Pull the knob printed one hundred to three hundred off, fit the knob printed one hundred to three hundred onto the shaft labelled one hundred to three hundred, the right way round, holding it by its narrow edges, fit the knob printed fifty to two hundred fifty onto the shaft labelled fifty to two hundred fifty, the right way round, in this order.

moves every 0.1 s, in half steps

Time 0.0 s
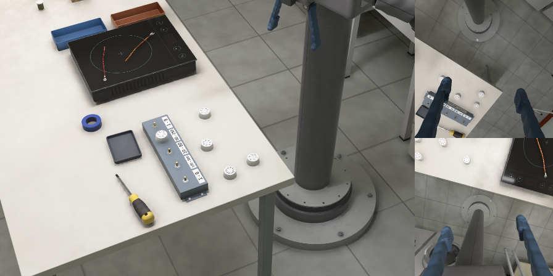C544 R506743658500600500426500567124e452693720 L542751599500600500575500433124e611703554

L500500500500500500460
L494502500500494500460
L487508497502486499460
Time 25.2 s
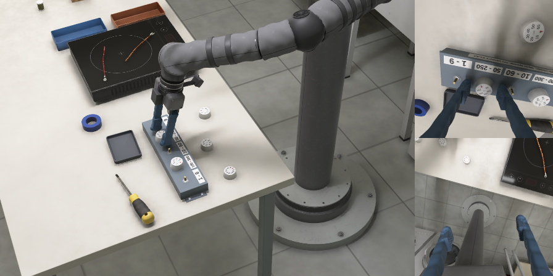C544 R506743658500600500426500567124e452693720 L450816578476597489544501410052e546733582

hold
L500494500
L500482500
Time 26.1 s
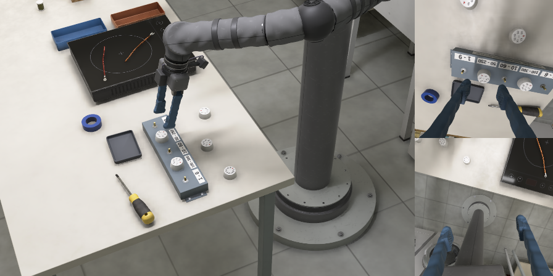C544 R506743658500600500426500567124e452693720 L455799580476596489544501410052e553720576

L610420544
L611428542e583440449
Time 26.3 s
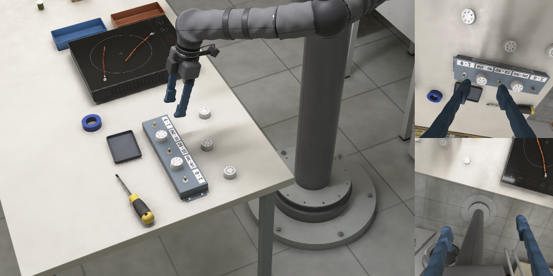C544 R506743658500600500426500567124e452693720 L464792584475596489544501410052e559714571

L597440538
L574456529
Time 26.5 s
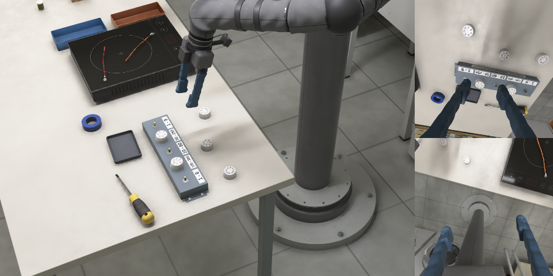C544 R506743658500600500426500567124e452693720 L472787587475596489544501410052e566710568

L549472519
hold
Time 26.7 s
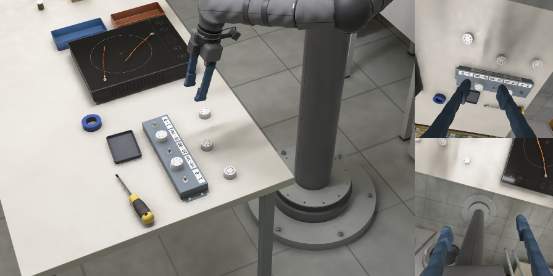C544 R506743658500600500426500567124e452693720 L476784589475596489544501410052e569708566

hold
hold
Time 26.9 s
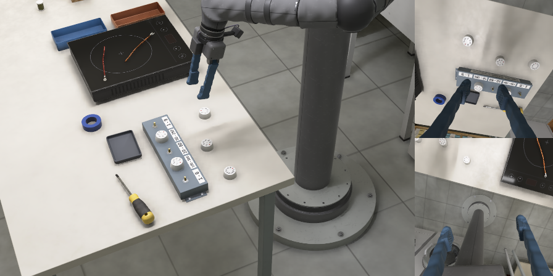C544 R506743658500600500426500567124e452693720 L478784589476596489544501410052e570707566

L501500502
hold
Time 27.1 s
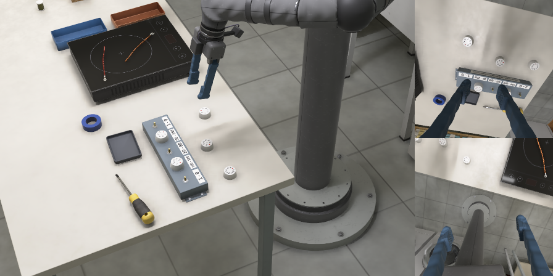C544 R506743658500600500426500567124e452693720 L478784589476597489544501410052e570707566

hold
hold
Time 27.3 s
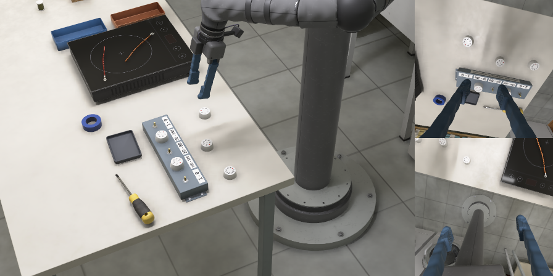C544 R506743658500600500426500567124e452693720 L478784589476597489544501410052e570707566

hold
hold
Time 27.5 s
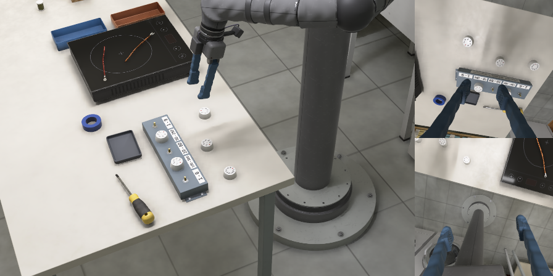C544 R506743658500600500426500567124e452693720 L478784589476597489544501410052e570707566

hold
hold
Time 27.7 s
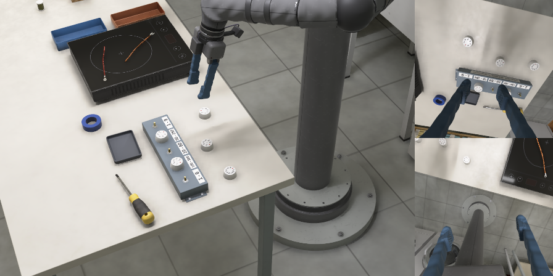C544 R506743658500600500426500567124e452693720 L478784589476597489544501410052e570707566

done
